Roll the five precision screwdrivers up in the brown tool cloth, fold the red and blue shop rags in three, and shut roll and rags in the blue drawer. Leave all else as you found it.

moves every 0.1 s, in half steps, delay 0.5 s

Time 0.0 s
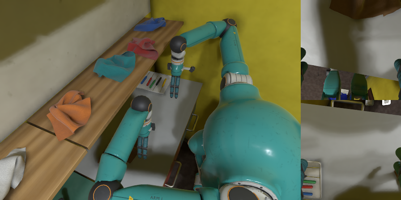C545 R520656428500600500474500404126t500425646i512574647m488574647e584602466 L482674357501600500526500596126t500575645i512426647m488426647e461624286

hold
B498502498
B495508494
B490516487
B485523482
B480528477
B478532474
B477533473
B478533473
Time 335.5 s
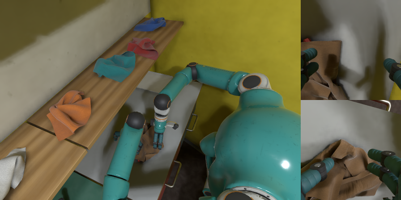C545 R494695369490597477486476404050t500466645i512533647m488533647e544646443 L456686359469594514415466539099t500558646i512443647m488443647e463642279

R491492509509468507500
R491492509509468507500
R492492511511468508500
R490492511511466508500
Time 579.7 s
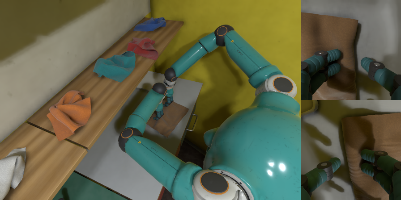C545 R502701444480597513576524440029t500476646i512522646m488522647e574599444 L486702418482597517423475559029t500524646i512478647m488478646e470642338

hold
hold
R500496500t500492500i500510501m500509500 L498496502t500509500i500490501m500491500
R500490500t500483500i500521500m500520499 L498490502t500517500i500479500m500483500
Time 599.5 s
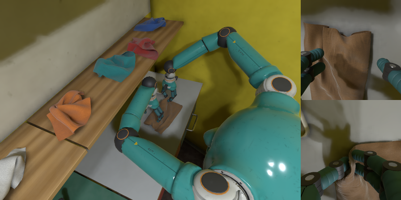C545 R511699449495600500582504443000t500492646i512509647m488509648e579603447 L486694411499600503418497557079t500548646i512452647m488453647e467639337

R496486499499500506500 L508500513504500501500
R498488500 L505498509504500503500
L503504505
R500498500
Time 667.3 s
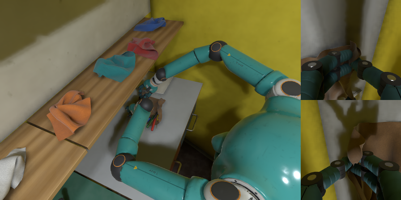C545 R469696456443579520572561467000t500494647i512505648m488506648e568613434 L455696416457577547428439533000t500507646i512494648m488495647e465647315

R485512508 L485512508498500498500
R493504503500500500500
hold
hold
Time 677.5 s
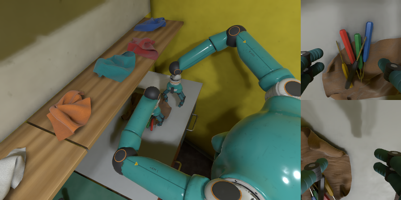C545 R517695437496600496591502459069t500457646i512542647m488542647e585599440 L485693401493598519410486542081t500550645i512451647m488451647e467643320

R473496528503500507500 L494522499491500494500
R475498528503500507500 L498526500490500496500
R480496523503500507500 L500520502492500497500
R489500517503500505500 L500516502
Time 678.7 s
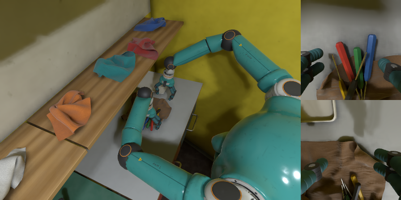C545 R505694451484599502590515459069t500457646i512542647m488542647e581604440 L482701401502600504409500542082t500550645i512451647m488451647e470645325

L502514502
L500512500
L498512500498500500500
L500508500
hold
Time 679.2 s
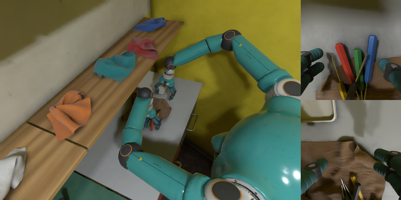C545 R505694451484599502590515459069t500457646i512542647m488542647e581603440 L482702401502600503409500542082t500550645i512451647m488451647e471645325

hold
hold
L498500502t500491500i500508500m500508500
Lt500488500i500512500m500512500
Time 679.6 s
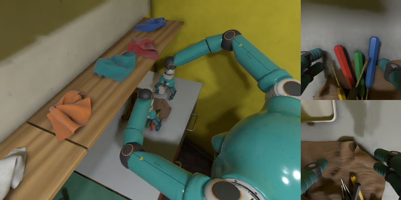C545 R505693451484599502590515459069t500457646i512542647m488542647e581603440 L482705401501600502409500542082t500550645i512451647m488451647e472646326

L498500502i500512500m500512500
L498500502t500492500i500512500m500512500
L498500502t500489500i500512500m500512500
L498500502t500489500i500512500m500512500
L498500502t500488500i500506500m500506500
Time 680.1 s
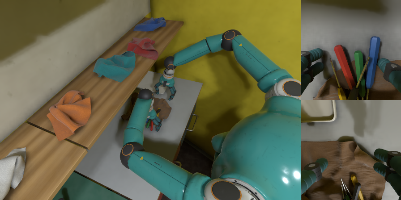C545 R505693451484599502590515459069t500457646i512542647m488542647e581603440 L482705401501600502409500542078t500548645i512453647m488453647e472647326

L498500502t500499500i500505500m500506500
L498500502t500499499i500502499m500502499
L498500502t500497499i500504499m500504499
L496500501t500495498i500502499m500502499
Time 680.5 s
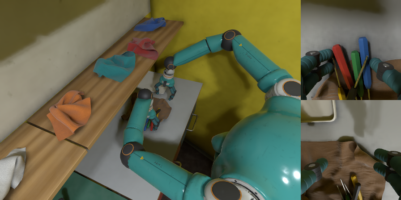C545 R505693451484599502590515459069t500457646i512542647m488542647e581603440 L481705401501600502409500542050t500535646i512468647m488468647e472646326

Lt500494499i500502500
L498500500m500502499
L498500500t500497500i500504500
L498500502i500505499m500503500
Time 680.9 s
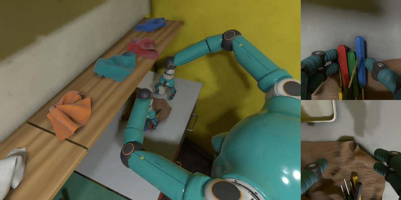C545 R505694451484599502590515459069t500457646i512542647m488542647e581603440 L481705402501600502409500542038t500529646i512474647m488475647e472646326

L496502501t500497500
Lt500496499
L498502502
L498502502
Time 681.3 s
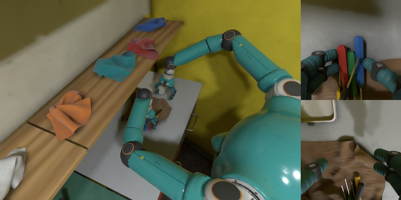C545 R505693451484599502590515459069t500457646i512542647m488542647e581603440 L480705402501600502409500542034t500526645i512474647m488476646e472646327

L498500502
L496500501
hold
hold
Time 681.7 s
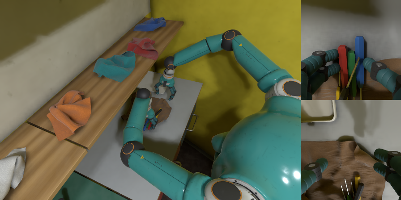C545 R505694451484599502590515459069t500457646i512542647m488542647e581603440 L480705402501600502409500542034t500527645i512475647m488477646e472646327

hold
L500502500
hold
hold
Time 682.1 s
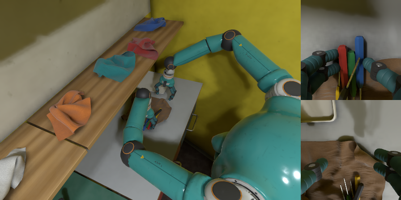C545 R505694451484599502590515459069t500457646i512542647m488542647e581604440 L479705402501600502409500542033t500526645i512475647m488477646e472646327

hold
hold
Lm500503499
hold
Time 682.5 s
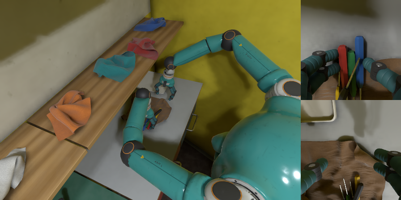C545 R505694451484599502590515459069t500457646i512542647m488542647e581603440 L479705402501600502409500542033t500526645i512475647m488477646e472646327

L500500500
L500498500502500500500
L500496500504500499500
L500496500505500497500
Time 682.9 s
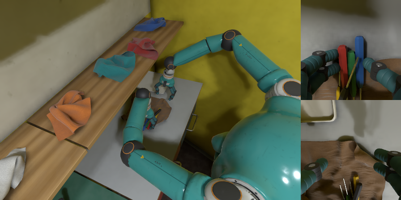C545 R505693451484599502590515459069t500457646i512542647m488542647e581603440 L479705402501600502409500542033t500526645i512475647m488477646e472646327

L498496500505500497500
L498496500504500499500
hold
Lt500497500i500503500
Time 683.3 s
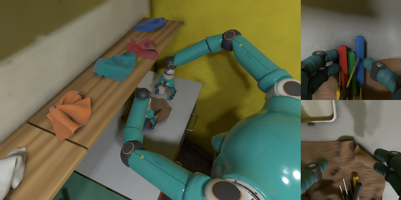C545 R505694451484599502590515459069t500457646i512542647m488542647e581604440 L479705402501600502409500542033t500526645i512475647m488478646e472646327

Lm500501500
Li500503500
Lt500497499m500502500
Li500504499
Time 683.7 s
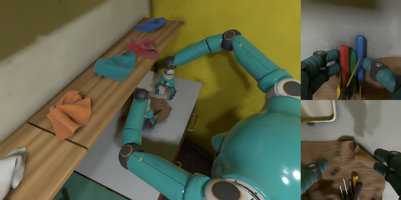C545 R505693451484599502590515459069t500457646i512542647m488542647e581603440 L479704402503600506409500542030t500525645i512477646m488479646e471646325

L502500500t500500501i500501500m500498501
L503500505
L503502509i500499500
L504502511
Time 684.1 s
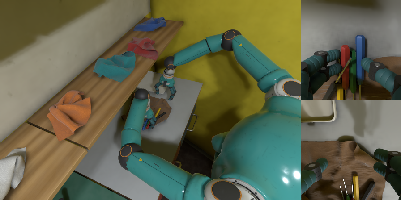C545 R505693451484599502590515459069t500457646i512542647m488542647e581603440 L479704402502600506409500542028t500524645i512477647m488480646e471646325

L508502513t500499500
L510502516i500501500
L507500517
L507500517
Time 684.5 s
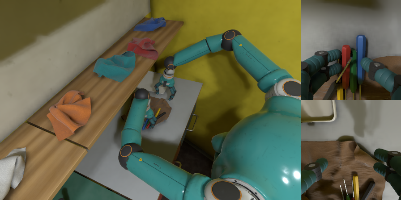C545 R505693451484599502590515459069t500457646i512542647m488542647e581603440 L479704403502600506409500542028t500524646i512478647m488479646e471646325

L507500517
L508502515i500502500
L508502515
L508502515
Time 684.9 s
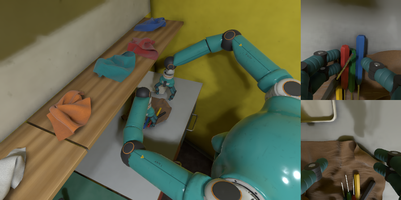C545 R505694451484599502590515459069t500457646i512542647m488542647e581603440 L480704405502600506409500542029t500524646i512477647m488478647e473646328

L508500515t500499499
L506500513
L504502511
L501502504t500499500
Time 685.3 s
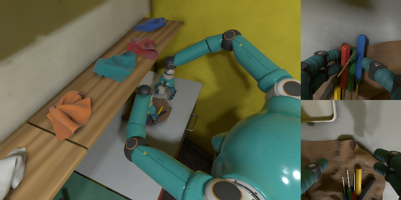C545 R505693451484599502590515459069t500457646i512542647m488542647e581603440 L482704409503600506409500542029t500524646i512478647m488478647e476645331

hold
L500500500
hold
hold
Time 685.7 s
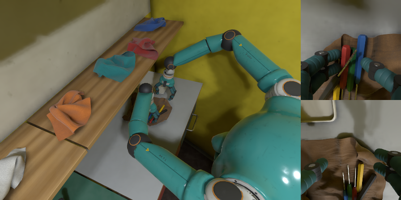C545 R505694451484599502590515459069t500457646i512542647m488542647e581603440 L483704412503600506409500542028t500523645i512478647m488478647e478644334

hold
Lt500499500i500501499
hold
hold
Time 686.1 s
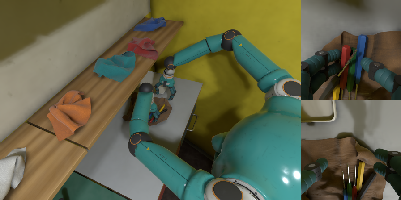C545 R505693451484599502590515459069t500457646i512542647m488542647e581603440 L483704413502600506409500542028t500523645i512478647m488478647e479644335

hold
L502502502
L503502507
L505502509
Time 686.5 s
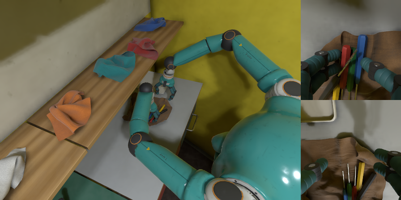C545 R505693451484599502590515459069t500457646i512542647m488542647e581603440 L483704413502600506409500542028t500523645i512478647m488478647e479644335

L506502511
L506502511i500500501
L503502509498500500500
L501504504496500501500
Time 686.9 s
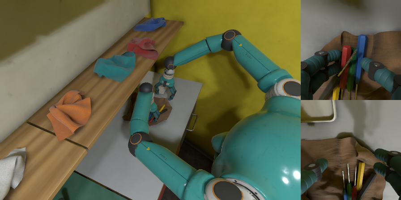C545 R505693451484599502590515459069t500457646i512542647m488542647e581603440 L484704413502600506409500542028t500523645i512478646m488478647e479644335

L502506502496500501500i500501500
hold
L500506500498500502500
hold
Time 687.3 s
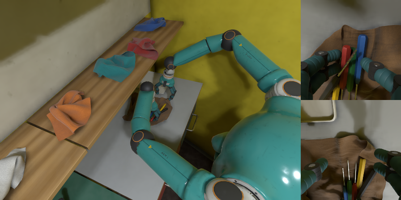C545 R505693451484599502590515459069t500457646i512542647m488542647e581603440 L485704415502600506409500542028t500523645i512478646m488478647e481643337

L500504498498500500500
Li500502499m500501499
Lt500498500
Lt500503500i500497499m500497500
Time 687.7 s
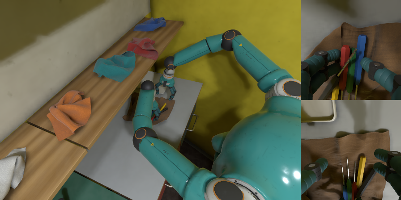C545 R505693451484599502590515459069t500457646i512542647m488542647e581603440 L485704416502600504409500542029t500523645i512477647m488477647e483643339

Lt500506500i500493499m500493500
Lt500507500i500493499
Lt500506500i500496500m500496500
Lt500502500
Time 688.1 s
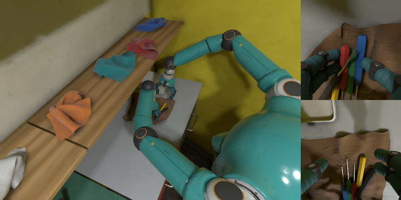C545 R505694451484599502590515459069t500457646i512542647m488542647e581604440 L485704416501600503409500542030t500524645i512477647m488477647e483643339

hold
Lt500499500
Lt500499500
hold
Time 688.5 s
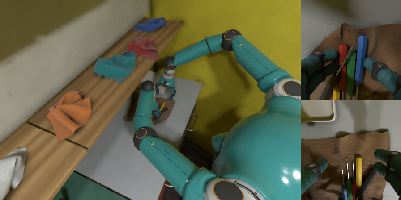C545 R505694451484599502590515459069t500457646i512542647m488542647e581604440 L485705416501600503409500542040t500529646i512472646m488472646e483643339

hold
L500490500
L500482500
L500476500
L500478498
L498484498
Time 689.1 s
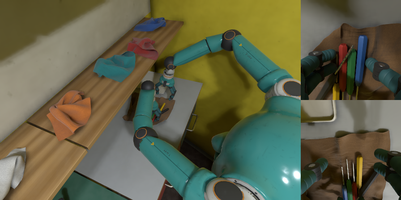C545 R505693451484599502590515459069t500457646i512542647m488542647e581603440 L485705415501600503409500542043t500531646i512471646m488471646e483643339

hold
L500500500
hold
Rt500504500i500496500m500496500 Lt500496500i500503500m500504500
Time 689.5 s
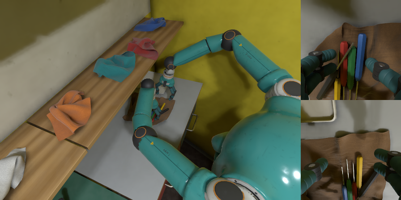C545 R505693451484599502590515459069t500457646i512542647m488542647e581603440 L485701415501600503409500542043t500531646i512471646m488471646e483641339

R501500496500504498500t500512500i500488500m500488500 L498500498500502500500t500488500i500511500m500512500
R502502488498508498500t500512500i500488500 L495500493500506500500t500488500i500511500
R503502480499512496500t500512500i500488500m500488500 L492500487500512500500t500492500i500511500m500510500
R504504476499514496500t500512500i500487500m500487500 L492500485500514500500t500494500i500504500m500505500
R502504474497516495500t500503499i500498499m500498499 L492500485500516500500t500497500i500504500m500503500
R504504476497516493500t500508498i500494498m500494498 L492500485500516498500t500495498i500503499m500503499
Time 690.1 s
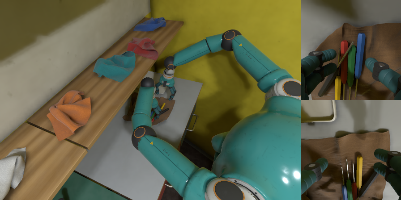C545 R505694451484599502590515459068t500457646i512542647m488542647e581603440 L485699415501600503409500542041t500530646i512471646m488472646e482640339

R504504476497516493500t500504500i500496500m500495500 L492500485500514498500t500499500i500502500m500501500
R502504474499514496500m500496500 L490500484500514500500
R502504474499514496500t500502501i500497501m500496501e485488490 L492500485500516500500
R502502474499516496500t500506498i500496499m500495499 L492500485500516500500
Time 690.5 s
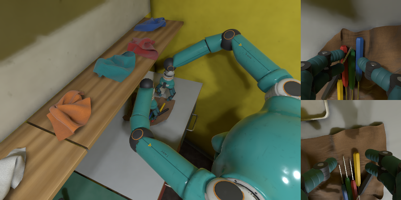C545 R506694447487599502587513452038t500472646i512527647m488527647e580602439 L483699413501600503412500548017t500518646i512483646m488484647e480641337

R504504476497516493500t500514495i500490497m500489497 L492500485502514498500
R504504476497516493500t500499500i500499500m500499500 L492498485502514498500
R504506476497516493500t500495502m500503501 L490500484500514500500
R502506474499516496500 L490500484500516500500
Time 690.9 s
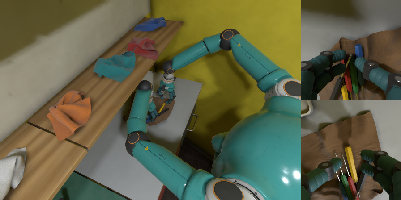C545 R506695442491600502581509442026t500478645i512522646m488521647e578601438 L482699410502600503418500558013t500515645i512485646m488485646e477641334

R502512474499514496500 L492500485500516500500
R500516476499514496500 L492498487500514500500
R499516482499512496500 L494500489500512500500
R500512488499508496500 L495500491500508500500
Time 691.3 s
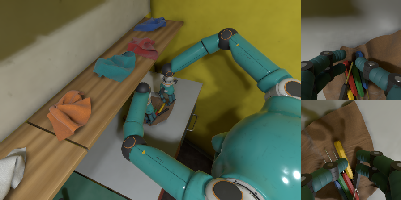C545 R507696437495600501574505433011t500487643i512515645m488514645e575599436 L480699406503600504425500567013t500515646i512485646m488485646e473642330

R501506494498504498500
hold
hold
R500504500
